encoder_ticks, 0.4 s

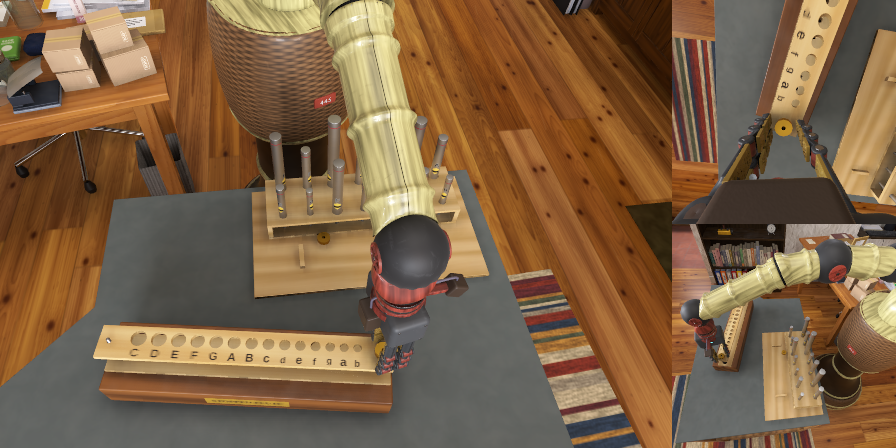R joints 18 65 10 40 0 65 85, 820 -256 147, 0 0 -100, -97 23 0, 39. Torso joints 306. Camera 1012 -478 860, -49 32 -81, 52 85 2
2254,2789,2164,2497,2050,2783,3016,39,306

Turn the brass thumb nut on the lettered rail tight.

2255,2792,2162,2495,2050,2788,2420,39,306
